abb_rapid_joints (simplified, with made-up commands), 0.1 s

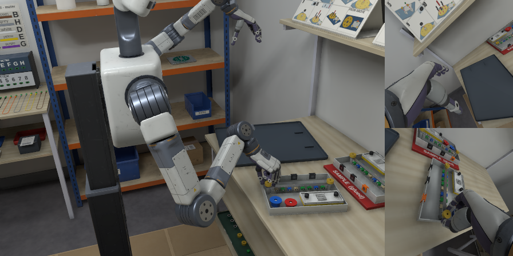R joints 13 16 -37 116 -15 -105 66, 468 -149 53, -1 -1 -100, 83 -56 -1, 15, tips 17 26 124, 15 66 125, 6 45 69, -10 42 62, -21 40 56. L joints 96 57 -58 103 75 -98 40, 551 297 464, 0 0 -100, -100 0 0, 96, tips 15 12 123, 21 -106 124, 4 -106 125, -13 -107 122, -28 -104 102. Torso joints 765. Base. Camera -9 -1138 814, 19 88 -44, 97 -23 -6
T_ROB_R: MoveAbsJ [13.3,16.0,-37.1,116.2,-14.6,-105.0,65.7], v10, fine, tool0;
T_ROB_R: g_MoveTo 14.7;
T_ROB_R: Set_thumb [16.5,25.8,124.2];
T_ROB_R: Set_index [15.3,66.2,125.3];
T_ROB_R: Set_middle [6.5,44.8,69.4];
T_ROB_R: Set_ring [-9.9,41.6,62.0];
T_ROB_R: Set_little [-21.1,40.4,56.1];
T_ROB_L: MoveAbsJ [95.6,57.3,-58.4,103.0,75.0,-97.8,40.2], v10, fine, tool0;
T_ROB_L: g_MoveTo 96.0;
T_ROB_L: Set_thumb [15.1,12.0,123.1];
T_ROB_L: Set_index [21.1,-105.7,124.2];
T_ROB_L: Set_middle [4.0,-106.2,125.3];
T_ROB_L: Set_ring [-12.5,-106.9,121.5];
T_ROB_L: Set_little [-28.1,-104.4,102.2];
Set_torso [764.6];
Set_base [0.0,0.0,0.0];

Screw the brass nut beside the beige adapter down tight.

T_ROB_R: g_MoveTo 12.4;
T_ROB_R: Set_thumb [3.3,28.9,124.2];
T_ROB_R: Set_index [27.7,63.6,125.3];
T_ROB_R: Set_middle [6.4,44.8,68.6];
T_ROB_R: Set_ring [-9.9,41.6,61.7];
T_ROB_R: Set_little [-21.1,40.5,55.7];
